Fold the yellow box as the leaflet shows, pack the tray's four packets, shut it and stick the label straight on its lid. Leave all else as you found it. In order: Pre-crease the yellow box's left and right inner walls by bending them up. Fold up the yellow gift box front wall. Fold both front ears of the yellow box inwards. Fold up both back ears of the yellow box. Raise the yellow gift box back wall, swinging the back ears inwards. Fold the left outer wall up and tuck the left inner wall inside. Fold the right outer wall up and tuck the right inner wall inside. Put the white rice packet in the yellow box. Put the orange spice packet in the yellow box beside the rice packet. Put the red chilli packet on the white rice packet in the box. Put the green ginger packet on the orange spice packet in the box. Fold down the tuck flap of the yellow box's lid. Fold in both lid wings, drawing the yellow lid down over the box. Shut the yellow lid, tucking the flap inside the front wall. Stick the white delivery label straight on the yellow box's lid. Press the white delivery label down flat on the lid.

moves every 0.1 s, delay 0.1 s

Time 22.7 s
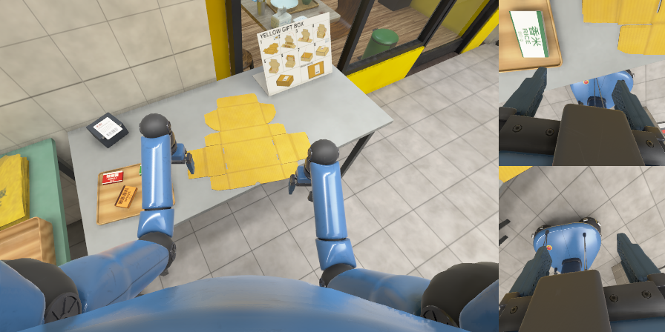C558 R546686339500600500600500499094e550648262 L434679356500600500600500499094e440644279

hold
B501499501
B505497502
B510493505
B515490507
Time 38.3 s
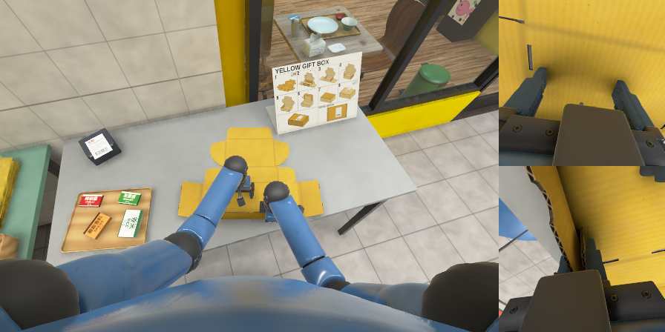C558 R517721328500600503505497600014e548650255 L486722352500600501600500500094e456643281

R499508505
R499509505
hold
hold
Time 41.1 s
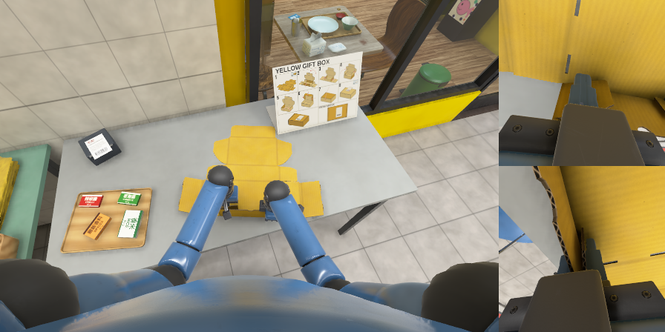C558 R517721329499600503506497600014e548650254 L477714336500600501600500500000e448649262

L510501487
hold
L501501499499500500500
hold
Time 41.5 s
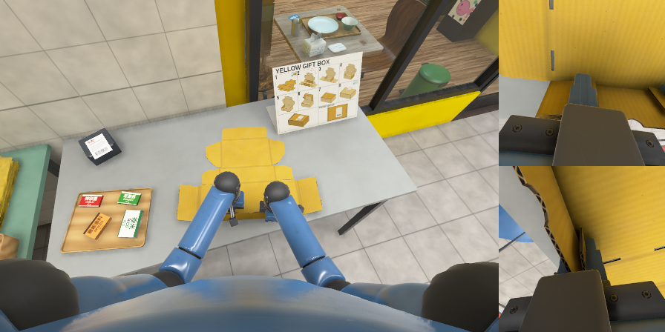C558 R517721328499600504505496600014e548650254 L481714331500600501600500500000e448649259

L501502503
L507504517
L511508531
L508513536
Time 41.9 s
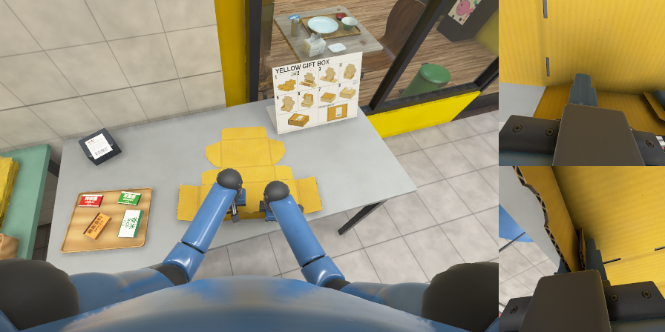C558 R517721329499600503505497600014e548650255 L483715337500600500600500500000e449649263

R500508501500501499540 L503517532
R500508501500501499540 L500518521
R500508501500501499540 L499517510
R500508501501501499540 L499511503
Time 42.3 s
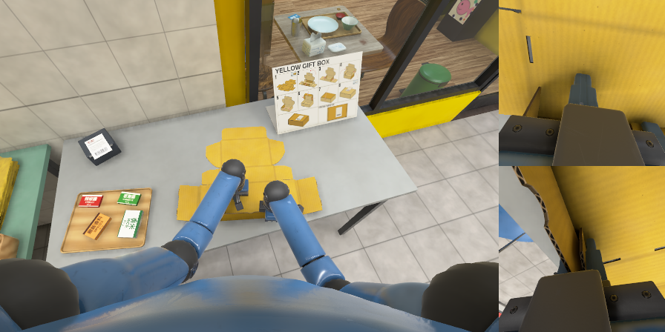C558 R517722328499600503506497600027e547649255 L484722348500600500600500500000e454645276

R500502502501500500540
R500498502500500500540
R499494502499500500539
R495491504
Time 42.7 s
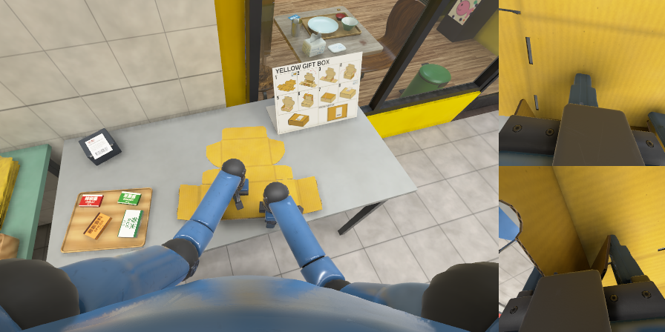C558 R517722328500600504506496600077e548650254 L484722348500600500600500500000e454645277

R492489508500500500500
R491489510
R491487510
R495473506498502500500
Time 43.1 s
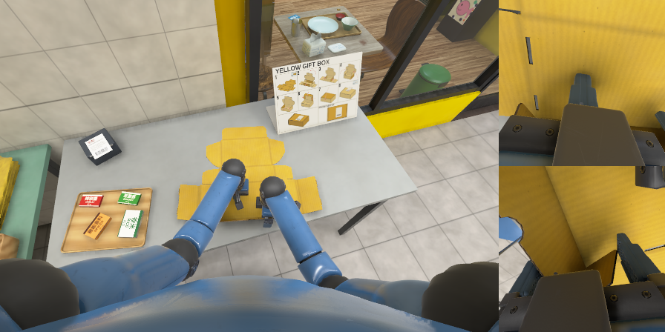C558 R514716331500600504506496600094e546649257 L484722348500600500600500500000e454645277

R500460503498506500460
R506459505497511500460
R510465510497515501460 L499506501
R515480518498521501500 L496490503
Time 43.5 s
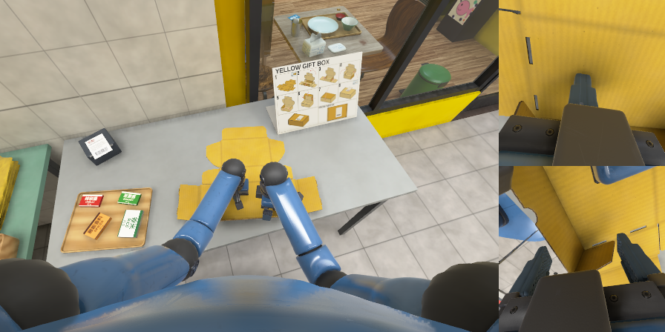C558 R515700333500600501518499598092e545649259 L484722348500600500600500500000e454645277

R519494523498525501460 L491472506500500500540
R520500523498526501470 L482469515500500499500
R520500522499526501500 L473478521500500497500
R520500522500526501500 L467486526500500497500
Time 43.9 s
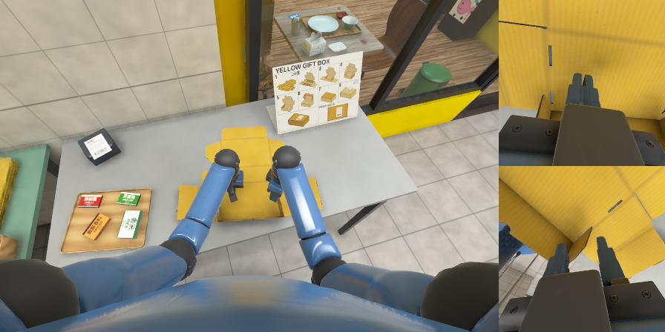C558 R523697341497600498553503585040e545648265 L478712352501600500600499500010e453645275

R520501522499527501500 L465491528500500497500
R520502523499527501500 L465496529500500497500
R520502524499526501500 L465500529500500497500
R520504524499526502500 L465509526501500497500
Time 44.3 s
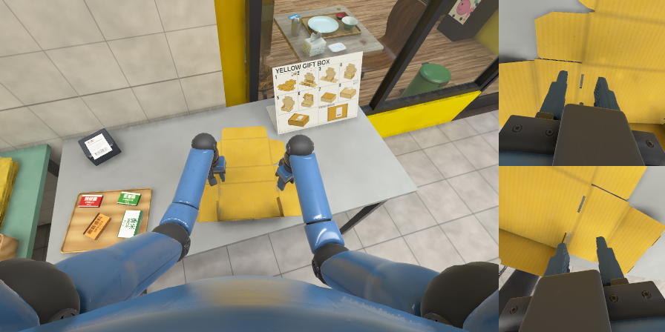C558 R533697353494600499586505551040e547645275 L461709366507600500600493500040e447640287

R519508525499526502500 L468516521501500497500
R518517528499524501500 L480511511
R516526530499522501500 L494503504
R514532530499519502500 L500500500500500500500
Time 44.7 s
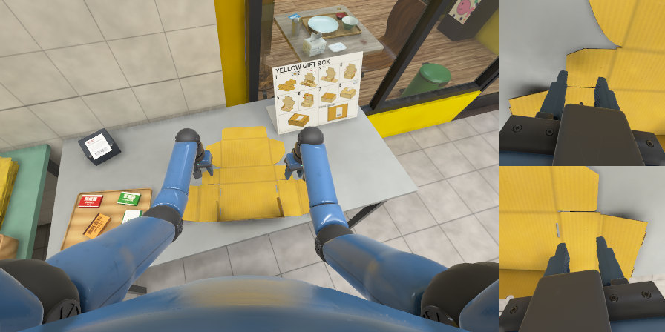C558 R540703364492600499598508520040e549642283 L452714372510599500599490500040e444637294

R511533527500516502500
R506521517500509501500
hold
R500500500501500500500 L500500499
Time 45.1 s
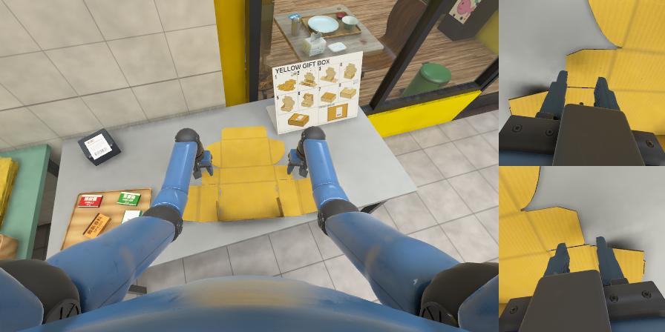C558 R544714373489599499599511500040e550635296 L452714372510599500599490500040e444637294

hold
hold
hold
R500501499
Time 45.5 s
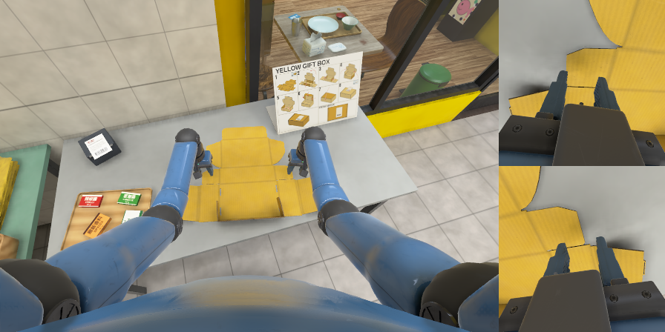C558 R544714373489599500599511500040e551635296 L452713372510599500599490500040e444637294

R500500498
hold
hold
hold
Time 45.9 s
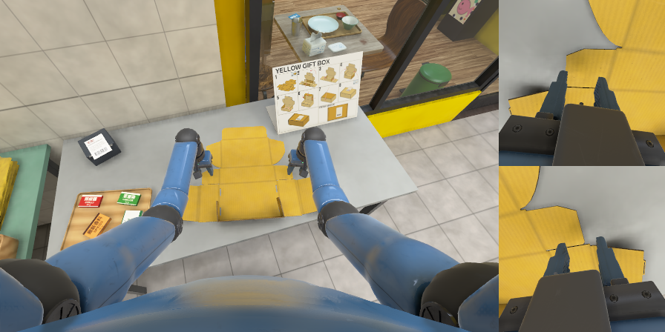C558 R544714373489599500599511501040e551635295 L452714372510599500599490500040e444637294

R493503505500497500500 L495503496500496500500
R487507509500495499500 L491508493500494500500
R489513507500496499500 L494515495500496500500
R495518503 L499519498
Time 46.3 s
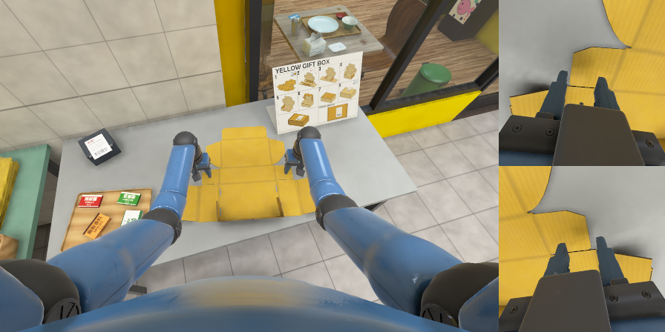C558 R541716375490599499599510505040e549633299 L450716370510599501599490505040e443638292

R499516501 L501516499
R499511500 L502511500
R495506498 L507505501
R490502499 L511502501
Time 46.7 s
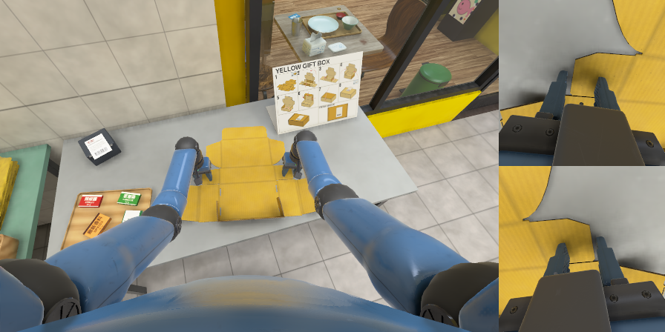C558 R539722376490600500599510506041e548629305 L451722371510600501599490506041e443637295

R491503499 L509502500
hold
R495502500 L504502500
hold
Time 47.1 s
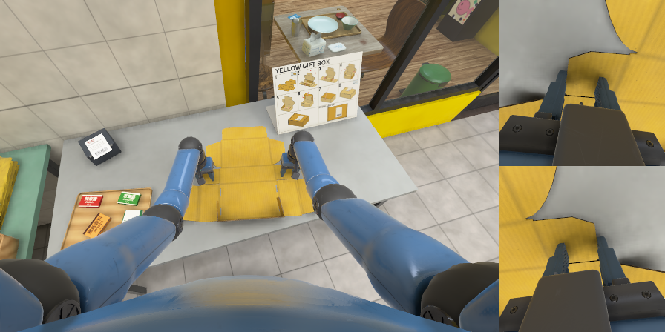C558 R539722376492600499599508506042e547629304 L452722371509600501599491506042e444637295

R495501500 L504501500
R494493500500500503500 L505493500
R492483500 L506483501500500497500
R490478499500500505500 L510478501500500495500
R487478498500500507500 L513478500501500493500
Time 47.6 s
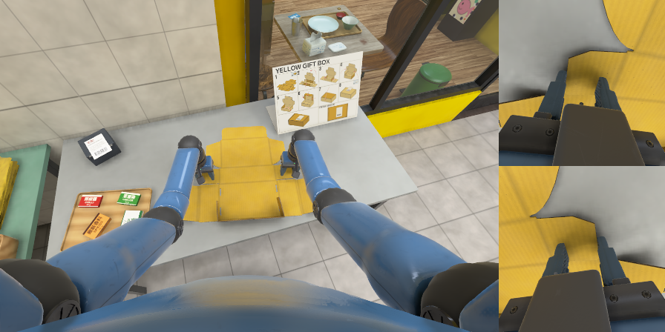C558 R538719375491600499599509506043e547631301 L452719370509600501599491506043e444638292

R485481498499500509500 L515480499501501491500
R483484498499500511500 L517484500500501490500
R481487498499500512500 L519487501500500489500
R479489498499500512500 L521489501500500487500
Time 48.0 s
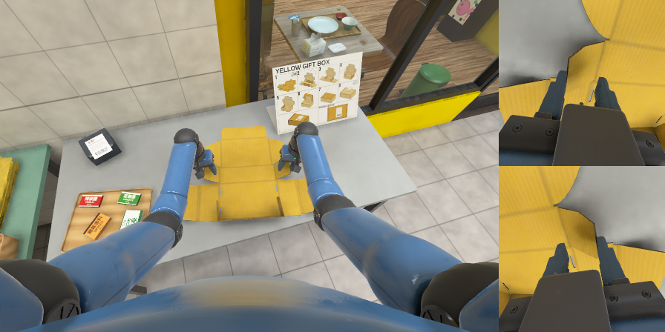C558 R534709376481598499598519506042e548633299 L457709371519598502598481506042e444639292

R477492498499500513500 L522492501500500487500
R476495498498500514500 L523495501500500487500
R476499498498500513500 L524499501500500487500
R476503498499500511500 L524503501500500488500
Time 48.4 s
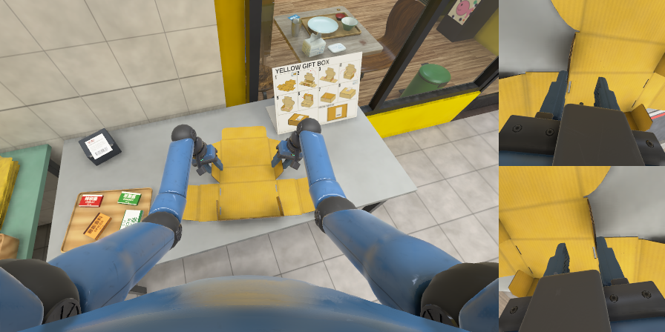C558 R525703376465594498593535506040e549634299 L465703372535594503594465506040e443639292

R475510498499500508500 L524510501500500491500
R475518498499500506500 L524518500500500495500
R479527498 L521527500
R481524501 L519524504
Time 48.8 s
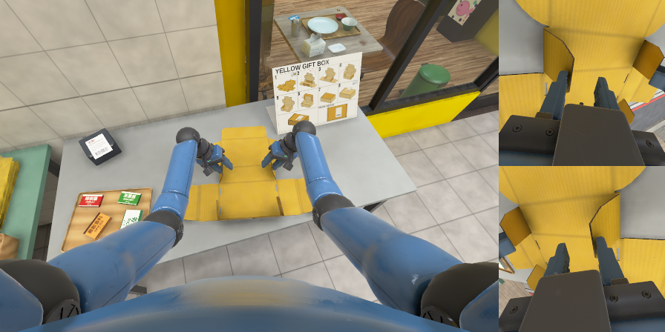C558 R515705375454589496589546505040e547633300 L475705372546589503589454506040e445639293

R484523499 L516523502
R487522498501500500500 L513522499
R492513498 L507513499
hold
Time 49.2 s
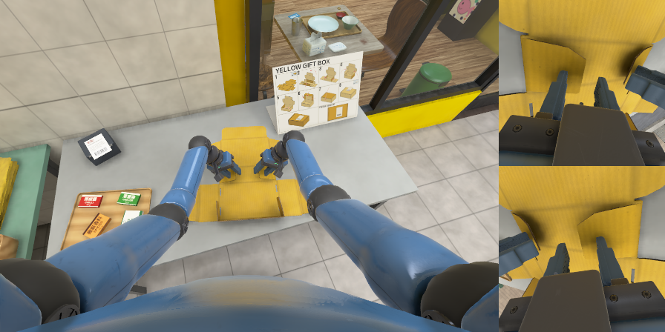C558 R507716373453588497588547505040e543629304 L483716372546589503588454505040e448636295

R500501500
hold
hold
R506491500500500493500 L495491500499500506500
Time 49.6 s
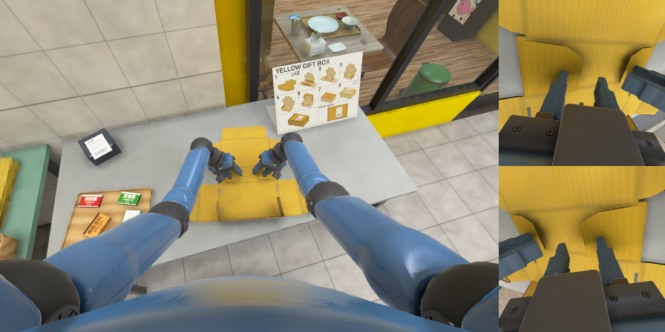C558 R507717374453588497588547505040e543628305 L483717372546589503588454505040e448636296

R514482501501500485500 L489483500499500513500
R522482499502500481500 L485484499499500516500
R527487496502500479500 L482489498498500516500
R529494487501497480500 L479497504498500516500
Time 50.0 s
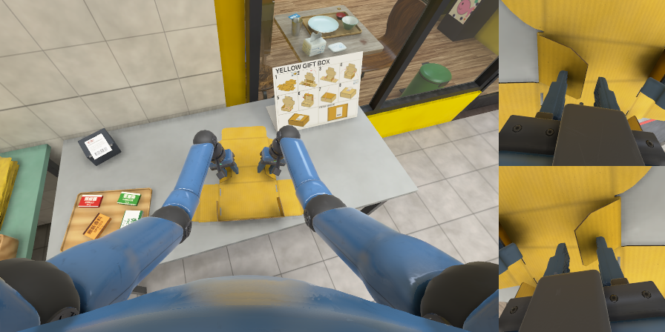C558 R514711373475597499597525506040e542633299 L478711372529596502596471506040e449637294

R526499478501493483540 L476505510497500516500
R512502470502488487540 L475509512495501515500
R496504466501483492540 L476508511495501514460
R484506470500479496540 L485504506498500509500
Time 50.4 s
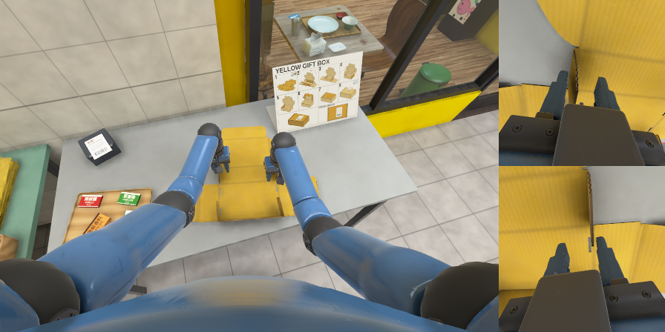C558 R522710362498600500598502520041e541640287 L467713376505600496600495506040e451632301

R476507476500478498540
R473507479500478500531
R473507480500478501500
R474508480500478500500
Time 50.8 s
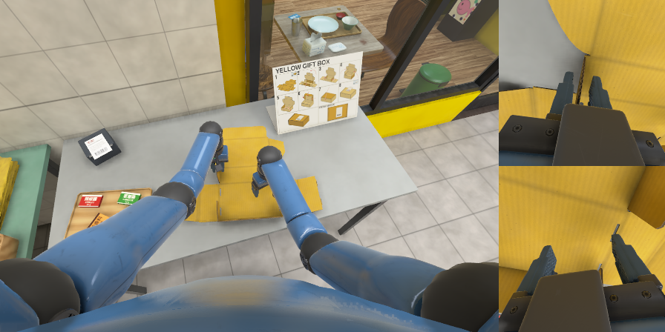C558 R511713352500600500585500552084e539643279 L465714377500600495600500506018e452629305

R475509482500479500500
R481515486500484500500
R489521491499491500500
R495520496499496501500
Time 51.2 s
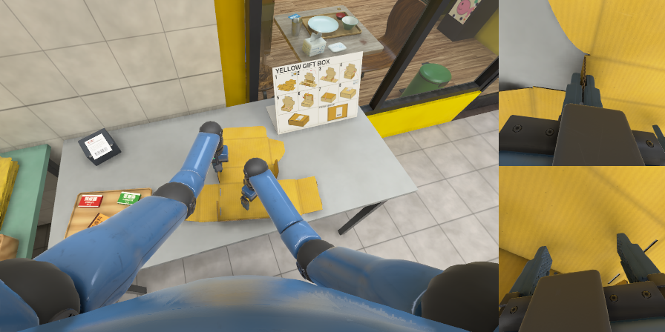C558 R502719345501600500568499573094e537644275 L465714377500600495600500506007e452629305

R499515499
R500510500
R500510500500500500500
hold
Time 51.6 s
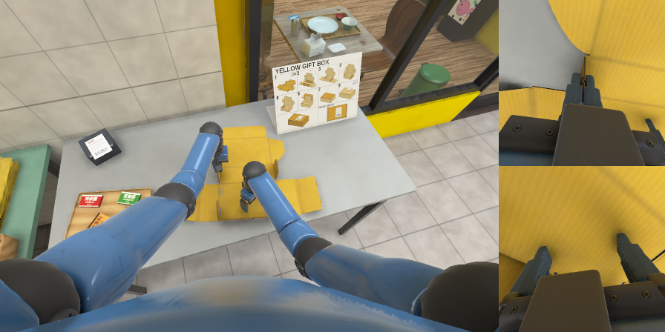C558 R501722346500600500566500575093e535644277 L465714378500600497600500507007e452629306

hold
L500499498505501500500
L500496496513500501500
L500495494517500501500
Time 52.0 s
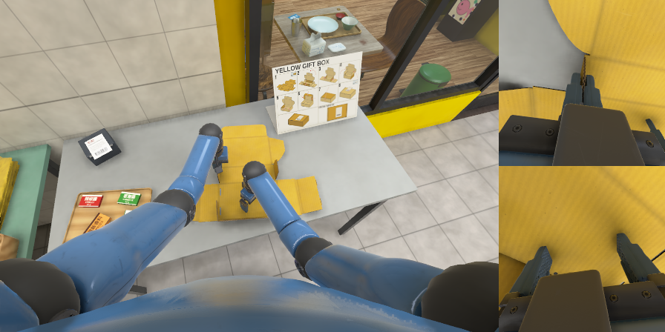C558 R501722345500600500567500575093e535644276 L465713377499600503600500506007e452631302

L500495493517500501500
L500496493517500501500
L501497492516500501500
L501497489515500501500
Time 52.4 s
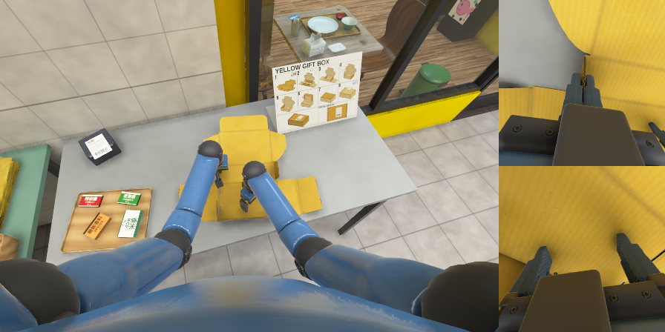C558 R501722345500600500567500575093e535644277 L465710374498595530600500507007e449643282

L501498485512500501500
L501499482506501500500
L501501480
R501510500 L502503480
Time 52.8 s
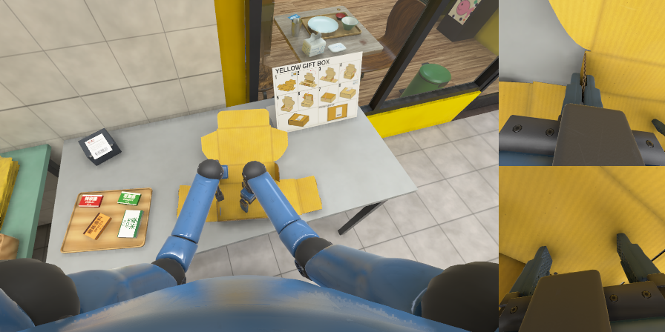C558 R501722345500600500566500575093e536644277 L465708368497589546600500507007e447648266

L502505480
L502508480
L502510481
L501512481
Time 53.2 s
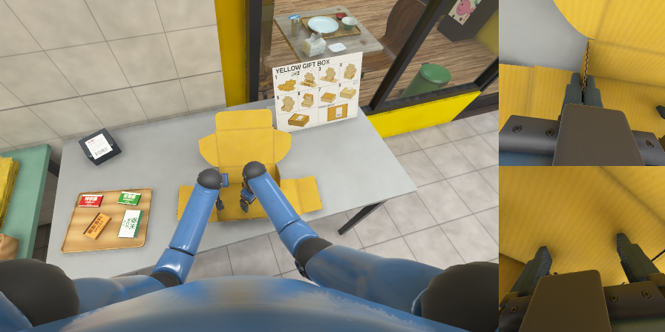C558 R501722345500600500566500575093e536644277 L466709361497589546600500507008e446649259

R501508500500500500460 L501514482
R504494498500494500460 L501516484
R509476496500486500460 L501517485
R510461497500482500500 L501514490
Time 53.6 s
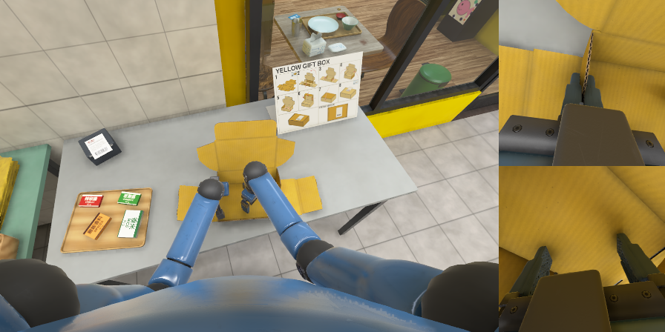C558 R502720344500600500561500580094e537644275 L466713354497589546600500507008e444650252

R511458495500482500500 L500509495498500500500
R515462495500481500469 L500506498
R520468495499479499500 L500506498
R527478494499478499500
